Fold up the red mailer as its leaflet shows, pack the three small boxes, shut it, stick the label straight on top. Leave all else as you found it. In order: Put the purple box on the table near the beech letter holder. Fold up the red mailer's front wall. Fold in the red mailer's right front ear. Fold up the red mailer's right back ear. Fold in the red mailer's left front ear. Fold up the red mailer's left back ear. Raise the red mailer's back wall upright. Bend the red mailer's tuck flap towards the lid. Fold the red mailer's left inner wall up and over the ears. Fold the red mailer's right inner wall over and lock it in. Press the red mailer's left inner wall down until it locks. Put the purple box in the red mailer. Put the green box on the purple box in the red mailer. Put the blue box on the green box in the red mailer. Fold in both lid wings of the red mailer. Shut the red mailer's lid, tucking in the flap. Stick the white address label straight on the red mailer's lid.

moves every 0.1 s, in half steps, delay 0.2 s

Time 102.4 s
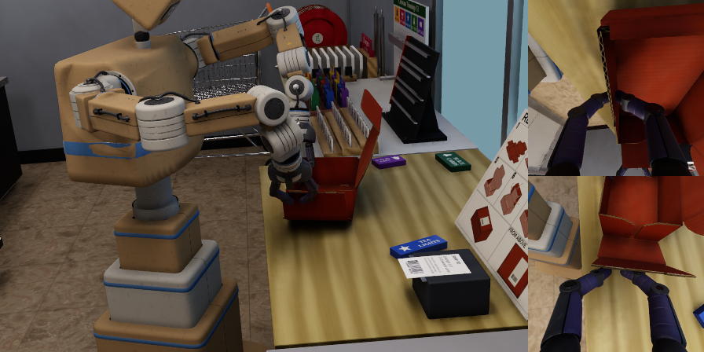C520 R510640605510582556599494492012t500485646i500514646e451576556 L511653666492594467598501480000t500504644i500492646e510564739

R510474567489480491500 L499502501
R510480564490482493500i500501501
R508486550492486494500
R504490534494490497500i500502501
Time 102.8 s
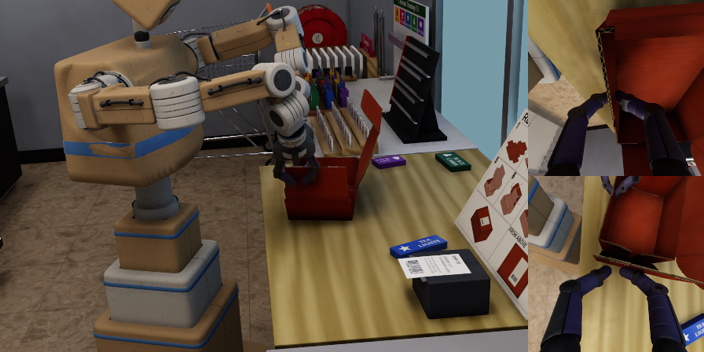C520 R513634618507586550599489506010t500485646i500513646e458570564 L511653666493594466598500480000t500504644i500492646e510564740

R501494518
Ri500503501
hold
hold
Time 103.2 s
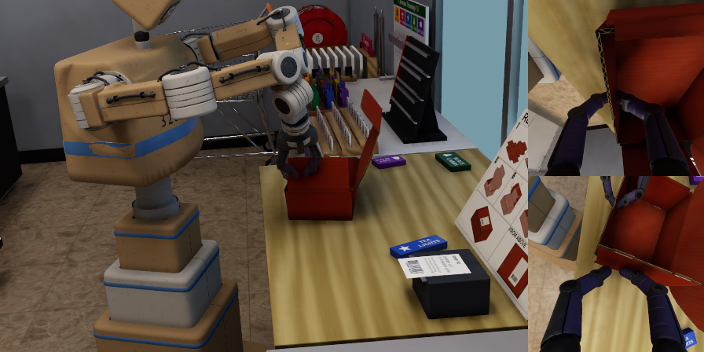C520 R514633624505588548599488512011t500485646i500513646e460569568 L511653666493594466598500480000t500504644i500492646e510564740

Ri500503501
hold
R499498499
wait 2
Ri500502501
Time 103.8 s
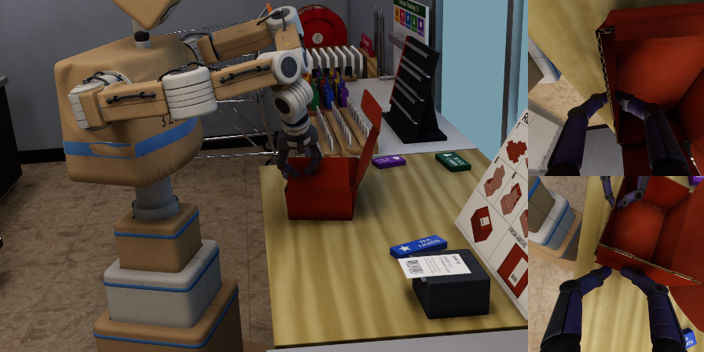C520 R514633623505588548599487512012t500485646i500514647e460569567 L511653666493594466598500480000t500504644i500492646e510564740

hold
R497498503499500499500t500494500i500508501
R494498505497498497500t500482500i500523500
R490500510492492497500t500476500i500533498 Lt500474483i500542468
R490500512485480492500i500532497
R494502517476466486500i500524496e518462543
